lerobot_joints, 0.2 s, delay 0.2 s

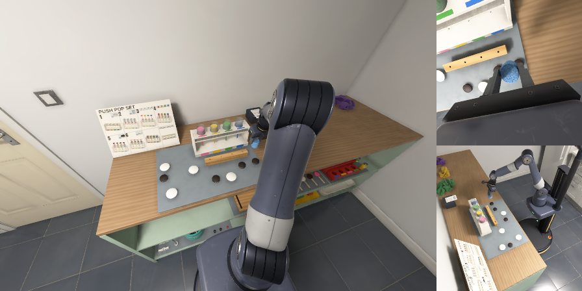R joints 30 35 84 10 48 -36, 523 -231 183, 27 0 -96, 1 -100 1, 39. Torso joints 576. Base. Head -17 46. Camera 18 130 744, 67 -20 -72, -28 -96 0
{"j1.pos": 29.8, "j2.pos": 35.0, "j3.pos": 83.8, "j4.pos": 10.1, "j5.pos": 48.1, "j6.pos": -36.4, "grip.pos": 35, "t1.pos": 576.2, "forward.pos": 0.0, "left.pos": 0.0, "turn_left.pos": 0.0, "pan.pos": -16.6, "tilt.pos": 45.7}

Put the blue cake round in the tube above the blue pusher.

{"j1.pos": 24.7, "j2.pos": 40.0, "j3.pos": 65.0, "j4.pos": 7.3, "j5.pos": 61.0, "j6.pos": -28.3, "grip.pos": 34, "t1.pos": 576.2, "forward.pos": 0.0, "left.pos": -0.1, "turn_left.pos": 0.0, "pan.pos": -16.5, "tilt.pos": 45.6}
